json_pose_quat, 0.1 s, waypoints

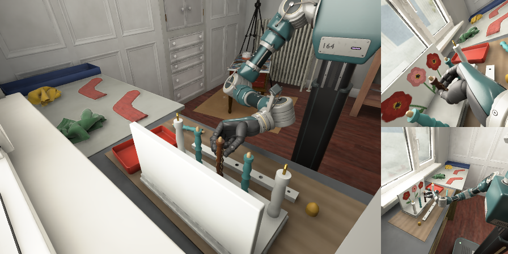R 608 -102 136, 93 19 -31, 19 -98 0, 11, tips 13 31 124, 24 59 125, 5 56 125, -10 40 61, -21 40 55. Base. Camera 952 134 484, -59 -59 -55, -68 73 -5
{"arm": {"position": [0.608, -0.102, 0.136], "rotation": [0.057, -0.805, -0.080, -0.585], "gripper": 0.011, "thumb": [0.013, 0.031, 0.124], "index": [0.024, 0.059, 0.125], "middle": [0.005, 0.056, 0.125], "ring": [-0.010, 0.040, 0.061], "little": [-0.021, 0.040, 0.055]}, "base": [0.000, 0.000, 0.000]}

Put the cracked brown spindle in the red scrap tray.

{"arm": {"position": [0.607, -0.102, 0.157], "rotation": [0.055, -0.804, -0.084, -0.586], "gripper": 0.000, "thumb": [0.018, 0.057, 0.114], "index": [0.021, 0.046, 0.120], "middle": [0.005, 0.044, 0.119], "ring": [-0.010, 0.040, 0.059], "little": [-0.021, 0.039, 0.053]}, "base": [0.000, -0.001, 0.000]}
